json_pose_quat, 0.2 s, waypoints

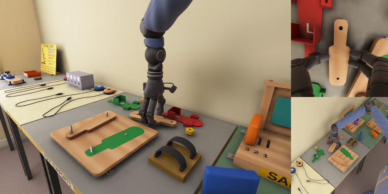R 787 -359 795, 0 -1 -100, -99 12 -1, 52, tips 0 -39 163, 15 36 163, -15 36 163. Camera 204 -547 1112, 88 34 -34, 36 -93 0
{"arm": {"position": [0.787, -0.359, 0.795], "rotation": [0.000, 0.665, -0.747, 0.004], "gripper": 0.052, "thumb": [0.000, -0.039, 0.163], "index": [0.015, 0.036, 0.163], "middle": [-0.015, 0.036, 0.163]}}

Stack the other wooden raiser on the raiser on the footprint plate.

{"arm": {"position": [0.786, -0.357, 0.834], "rotation": [0.000, 0.650, -0.760, 0.003], "gripper": 0.037, "thumb": [0.000, -0.024, 0.159], "index": [0.015, 0.025, 0.159], "middle": [-0.015, 0.024, 0.159]}}
